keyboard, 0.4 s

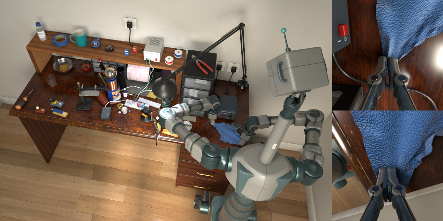R 524 1539 977, -6 100 4, 49 0 87, 0. L 357 1540 1132, 15 99 4, -17 7 -98, 2. Base. Camera 1560, 2 78 62, 100 -3 0

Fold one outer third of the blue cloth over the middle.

R> a3 r1 w1 L> a2 w1 x2
